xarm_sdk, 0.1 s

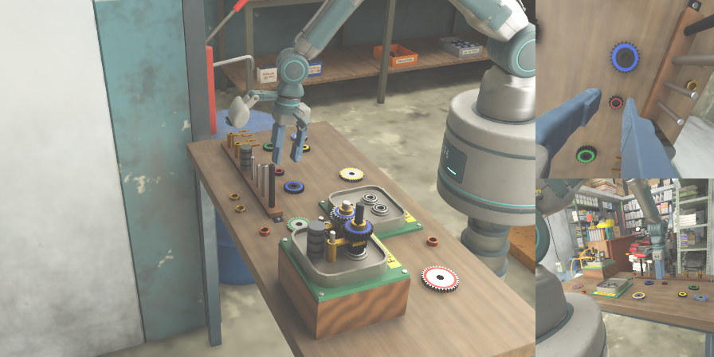R 647 13 856, 13 4 -99, 96 23 14, 37. Base. Camera 846 1301 1567, -11 -85 -51, -99 13 0
arm.set_servo_cartesian([647.0, 13.5, 856.4, 172.1, -0.4, 103.3])
arm.set_gripper_position(352)
base.move(0.0, 0.0, 0.0)

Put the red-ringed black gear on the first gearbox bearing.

arm.set_servo_cartesian([659.2, 2.2, 840.9, 171.1, 0.1, 103.3])
base.move(0.2, 0.1, 0.0)
